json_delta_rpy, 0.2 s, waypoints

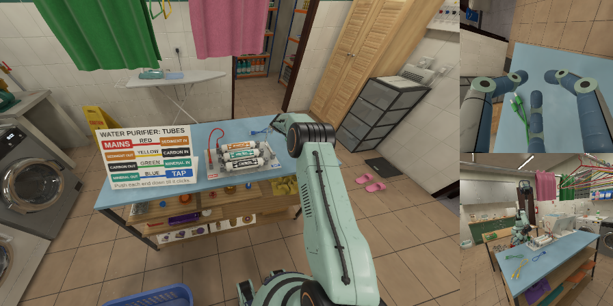R 547 -356 89, -30 -72 -62, 24 57 -79, 26, tips 0 -21 147, 18 11 147, -18 11 146. Base. Head -12 46. Camera 50 194 686, 68 -14 -72, -20 -98 0

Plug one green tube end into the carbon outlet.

{"arm": {"position": {"x": 0.4, "y": -0.1, "z": -0.5}, "grip": 0.19, "thumb": {"thumb_x": 0.0, "thumb_y": 0.4, "thumb_z": -0.7}, "index": {"index_x": 0.6, "index_y": 0.0, "index_z": -0.5}, "middle": {"middle_x": -0.1, "middle_y": 0.1, "middle_z": 0.0}}, "base": {"forward": 14.0, "left": -6.4, "turn_left": 0.0}}
